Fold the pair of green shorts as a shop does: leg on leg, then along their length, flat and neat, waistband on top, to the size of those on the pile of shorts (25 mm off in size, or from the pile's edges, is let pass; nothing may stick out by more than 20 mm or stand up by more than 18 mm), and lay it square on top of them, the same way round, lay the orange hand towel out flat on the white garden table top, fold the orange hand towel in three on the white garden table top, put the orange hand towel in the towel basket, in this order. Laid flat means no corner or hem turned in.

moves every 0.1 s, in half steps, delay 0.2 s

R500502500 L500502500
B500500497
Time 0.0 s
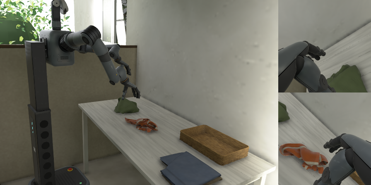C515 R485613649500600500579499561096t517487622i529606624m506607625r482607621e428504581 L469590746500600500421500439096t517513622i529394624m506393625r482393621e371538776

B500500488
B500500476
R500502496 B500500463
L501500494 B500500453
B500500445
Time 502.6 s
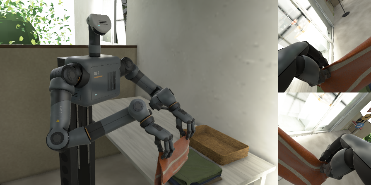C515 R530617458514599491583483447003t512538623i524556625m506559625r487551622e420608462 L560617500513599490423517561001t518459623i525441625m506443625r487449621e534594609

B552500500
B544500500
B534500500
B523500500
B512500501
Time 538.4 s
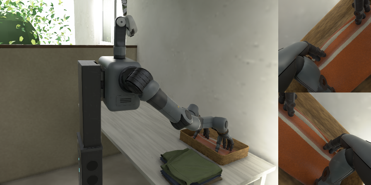C515 R636672573493600495579509561094t517491623i529601625m506603625r482602621e551597509 L613672613492600497407491464095t517509623i529398625m506398625r482397621e509599624

L500504500
L500504500
R500504500 L500504500
Ri500504498m500500501
R502504500i500504498 L502504502m500500499
R504504502i501505497 L504504504
R504504504i501507496 L504504504
R506504503i501508496 L506504501i500499499
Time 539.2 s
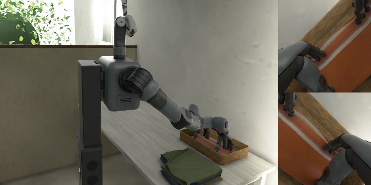C515 R636672573493600495579508561094t517491623i529601625m506602625r482602621e551597509 L613672613492600497407491464094t517509623i529398625m506398624r482397621e509599624

R506504503i501508496 L506504501
R506504503i501507496 L506504503
R506504503i501507496 L506504503m500499501
Ri501506496m500501500 L506504503i500495498
R504504502 L504504504
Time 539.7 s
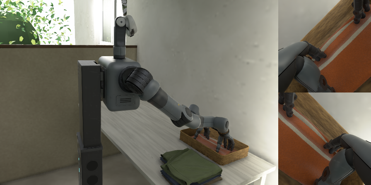C515 R638672574493600495579508561096t517491623i529605624m506602625r482602621e552595512 L615672614492600497407491464093t517509623i528401626m506398624r482397621e510598622

R506504503 L504504504i501494497
R506504503i500498501 L506504503i501494497
R506504503i499493504 L506504503i501493497
Ri499492504 L504504504i501493497
Li501493496m500499500
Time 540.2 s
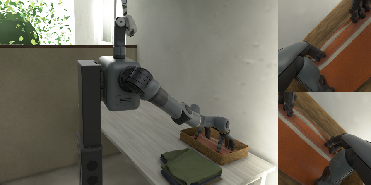C515 R639672574493600495579508561096t517491623i529609621m506602625r482602621e553593516 L616672614492600497407491463094t517509623i528400625m506398625r482397621e511597621

Ri500496502 Li501493496
Rm500502500 Li501494496
Ri500497501 Li500496498
Ri500497501 Li500502502m500498500
Li499506504
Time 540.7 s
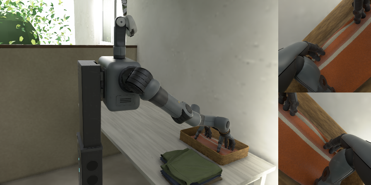C515 R639672575493600495579508561095t517491623i529603624m506602625r482602621e553593517 L616672615492600497407491464096t517509623i529392621m506398625r482397621e512597621

Rm500502499
Li499505502m500499499
Li500504501
Rm500501500 Li500503501
R500496500 L500496500i500503501
R500486500498500500500 L498486500
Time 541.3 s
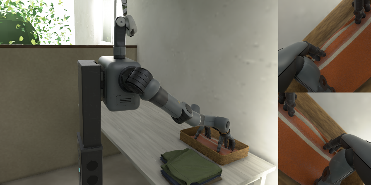C515 R639672575493600495579508561095t517491623i529602625m506603624r482602621e553593516 L616672615492600497407491463095t517509623i529397625m506397624r482397621e512597621

R498482498 L498480498
R498480496i500501500m500499500 L498480500i500499499
R495484492500502500500 L494482501498498500500m500501500
R493486491500504500500 L488486499498496500500
R490490483500506502500 L482490502500496500500m500501501
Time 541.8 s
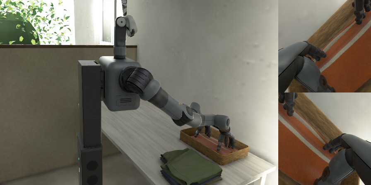C515 R639668574493600494579509561094t517491623i529601625m506604624r482602621e553594512 L616668615492600497407491463094t517509623i528400625m506397624r482397621e511597624

R488492479500506500500 L476494502500494500500
R488498475500506500500 L472498503500494500500
R486502477500506500500 L470502503500494500500
R488508479500506500500 L474506502500494500500
R488514483500506500500 L478512502500494500500
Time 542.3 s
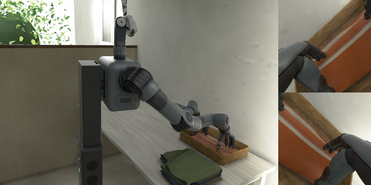C515 R636665569493600495582509557094t517491623i529601625m506603624r482602621e551599504 L611666615492600496409491459093t517509623i528402626m506397625r482397621e505600628

R495518488 L486520499
R500520496 L496520500
R500522500 L500522500
R500522500 L500522500
R498516500 L500516498
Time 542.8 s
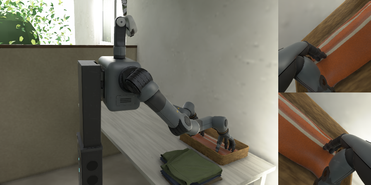C515 R634669566493600495584509554094t517491623i529601625m506603624r482602621e549602500 L606668615492600496411491456092t517509623i528402626m506398625r482397621e501602629

hold
Ri500502499m500499501 Li501494498
hold
Li501493498
Ri500503499
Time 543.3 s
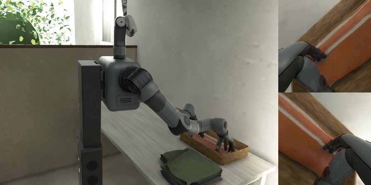C515 R634671566493600495584509554094t517491623i529601625m506603624r482603621e548602501 L606671615492600496411492456093t517509623i528402626m506397625r482397621e502603628

Li501494497
R500506500i500504498 L500504500m500500499
L500506500i500498499
Ri500504498
Ri501505498 Li500497498m500501500
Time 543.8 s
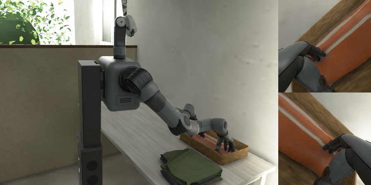C515 R634671566493600495584508554094t517491623i528600625m506603625r482603621e548602501 L606671615492600496411491456095t517509623i529397624m506397625r482397621e502603628

Ri501505497 Li500498498
Ri501506497m500499500 L500504500i500498498m500501501
Ri501506497 L500506500i500497498
Ri501507496 Li500496497m500501501
R500506500i501508496 Li501495497
Li501496497
hold
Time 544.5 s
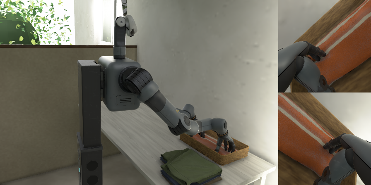C515 R634671566493600495584508554095t517491623i529604624m506603625r482603621e548602501 L606672615493600496411492456096t517509623i529396624m506397625r482397621e502603628

Ri500501500 Li500499500
Ri500499501 Li500501501
Ri500497502 Li500502502
Ri500496502 L500502502i500503502
R500490498i499496502 L500488502i500503502
R500472500i499496502 L502472502i500503501
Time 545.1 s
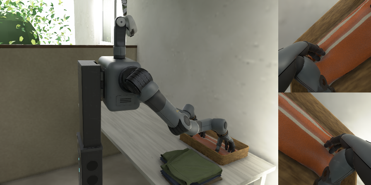C515 R634671566493600495584508554096t517491623i529608622m506603625r482603621e548602502 L606672615493600496411492456096t517509623i529394623m506397625r482397621e502603628

R500460500500500502500i500496502 L502460502498498502500i500503501m500501500
R498454500 L500454500m500500499
R498452498m500501500 L498450500502500498500m500499500
R498452500502500500500 L498448500m500499500
R498450498502500498500 L498450498502500498500
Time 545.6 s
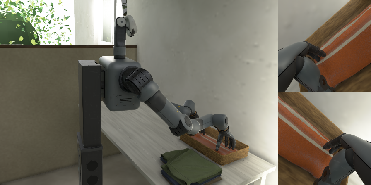C515 R634663566492600495584509554094t517491623i529602625m506602625r482603621e549601498 L606664615492600495411490455094t517509623i529398625m506398625r482397621e501602631

R496450498502500496500 L496448498502500496500
R492450499504500496500 L490448499501500494500e490492521
R484452500504502496500 L484452500503500494500e486492523
R472452503503502494500 L474454506504502496500
R464454505503502494500 L465454511503502494500
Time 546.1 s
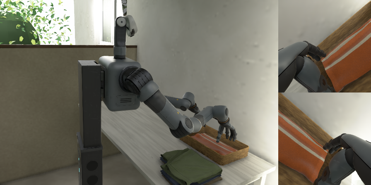C515 R633649565495600497584506554094t517491623i529602625m506603625r482603621e549601493 L605649615496600497411495455095t517509623i529398625m506397625r482397621e499600636

R458456506503502494500 L457454514503502494500
R453456510503500494500 L453456516501502494500
R451460511504500496500 L454460518501502494500
R453464510504502496500 L454464518504502496500
R455466510504502496500 L456466518504502496500
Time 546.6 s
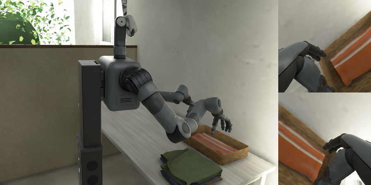C515 R624636567502600501585498553094t517491623i529602625m506603625r482603621e544605487 L596635618502600500410502456095t517509623i529398625m506397625r482397621e489600644

R455468512502502498500 L456468520
R455470514502502498500e494504497 L456470520502502498500
R455470516502502496500 L456470520502502498500
R455472514 L456472520502502498500
R455474514502500498500 L458474520502502498500
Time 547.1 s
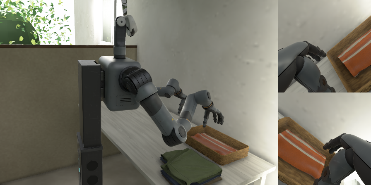C515 R611626570506600504586493551094t517491623i529602625m506603625r482603621e540608484 L583625624507600503409508458095t517509623i529398625m506397625r482397621e477599651

R455474516502500498500 L458476522502502496500e454482524
R456478518502502498500 L458478522
R458480518502502498500 L458482522500500498500
R459482516502502498500 L460484524502500498500
R461486516502500498500 L462486522502502498500
